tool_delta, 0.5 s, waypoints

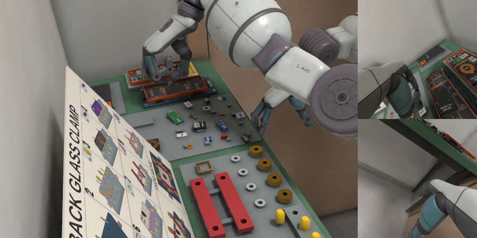R 227 731 1050, 9 100 2, -99 10 -4, 119, tips 21 -14 152, 30 130 154, 6 130 154. L -79 489 937, 4 99 -10, 96 -1 30, 0, tips 25 -43 134, 27 -71 136, 8 -54 83. Base. Camera 1407, -6 54 84, 99 11 0

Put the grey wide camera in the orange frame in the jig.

R500500499500500500500t500500500i500500500m500500500 L537473505501498499500t501497499i500502498m500500501 B500500500
